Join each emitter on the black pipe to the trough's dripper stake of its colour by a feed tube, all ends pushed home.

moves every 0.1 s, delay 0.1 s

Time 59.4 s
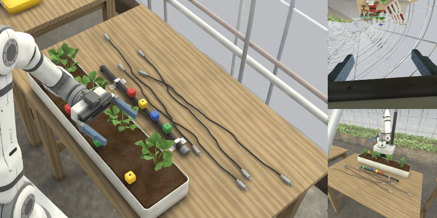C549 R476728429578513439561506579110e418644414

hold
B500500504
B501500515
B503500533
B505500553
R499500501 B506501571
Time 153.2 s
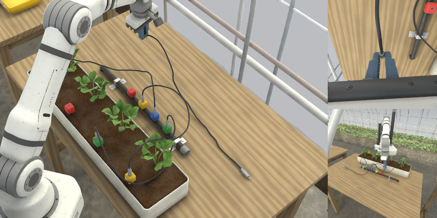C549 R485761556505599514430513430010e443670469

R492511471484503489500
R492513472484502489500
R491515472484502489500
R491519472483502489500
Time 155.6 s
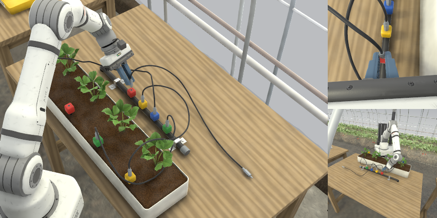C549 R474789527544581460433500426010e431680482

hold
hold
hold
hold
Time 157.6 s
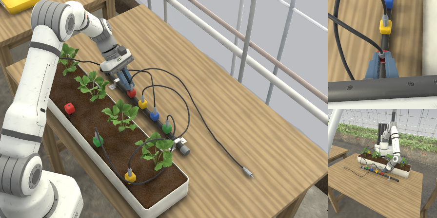C549 R474794527543581461433501426010e432683484

R500508499501500502500
R500503500500500501500
R500499500499500500500
R500497500
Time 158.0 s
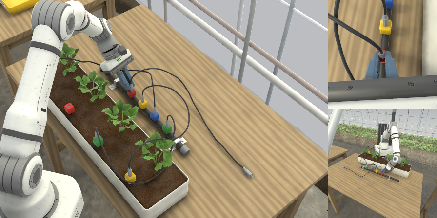C549 R474794527543581461433500426010e432682484

R500496500
hold
hold
hold
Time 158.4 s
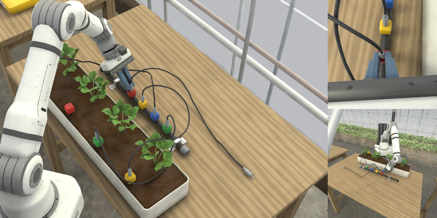C549 R474794527543581461433500426010e432682484

hold
hold
hold
hold
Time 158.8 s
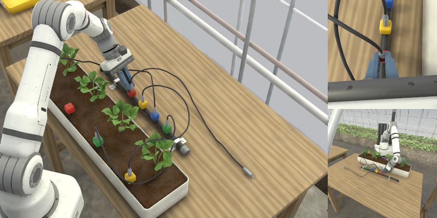C549 R474794527543582461433500426010e432682483

hold
hold
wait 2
R500499499500500500500
hold
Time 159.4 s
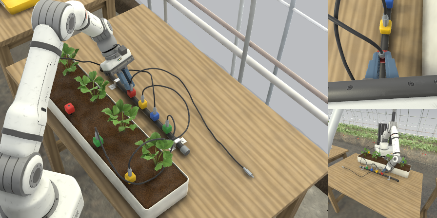C549 R474794527542582461433500426010e432682483

hold
hold
R500500500500500500500
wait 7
R500500500500500500515
hold
hold
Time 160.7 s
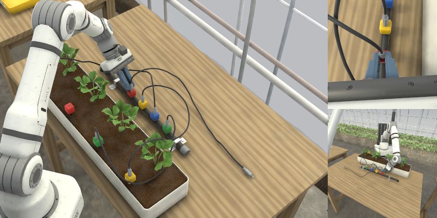C549 R474794527542582461432500426014e432682484

hold
R500498500
R498489503498498499500
R496478507496495500500
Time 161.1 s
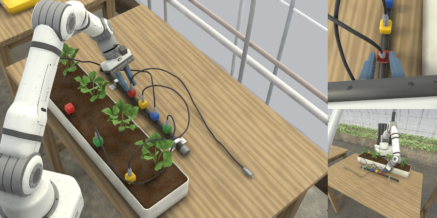C549 R474794527542582461433499426025e432682483

R501468507493489503500
R510462504489483507500
R520460498485479509500
R526460495484478510500
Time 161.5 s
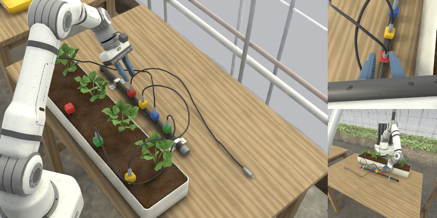C549 R476780529545580459448486416025e431677480

R532462490483477511500
R536465486483477511500
R539469482483478511500
R540473480482478511500
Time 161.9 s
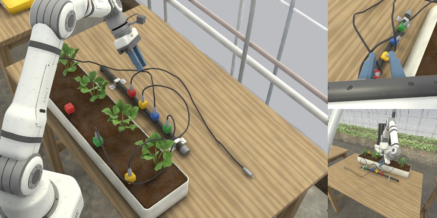C549 R489765525547577456481460410025e437672474

R541477479482478512500
R542481477482478512500
R543485474482479513500
R543488472482479513500
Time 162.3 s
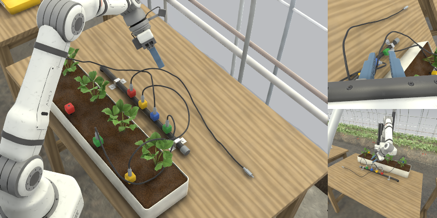C549 R509756514548573451520437425025e444670469

R542493471482479513500
R541497470482479513500
R541501469482480514500
R541504469482481514500
